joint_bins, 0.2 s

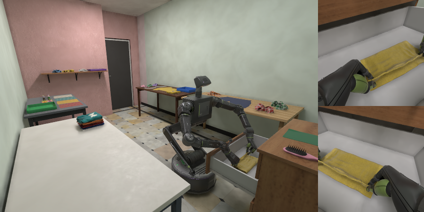R joints 47 31 -78 92 37 -45 74, 474 -19 515, -18 44 -88, 98 8 -16, 0, tips 15 43 125, 16 56 127, 7 45 62, -11 43 56, -22 42 51. L joints 57 57 -92 92 71 -25 44, 471 222 517, -19 -42 -89, -98 9 16, 0, tips 14 -39 125, 16 -53 126, 6 -45 63, -10 -43 56, -22 -42 51. Torso joints 191. Base. Camera 1049 -1215 1370, -79 55 -27, 58 81 -2

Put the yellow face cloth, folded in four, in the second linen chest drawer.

129 128 128 127 130 127 127 0 126 107 140 124 147 141 128 126 130 129 126 131 128 128 130 128 129 128 129 127 128 129 0 125 147 139 123 109 142 128 128 132 128 128 130 128 127 129 128 128 128 128
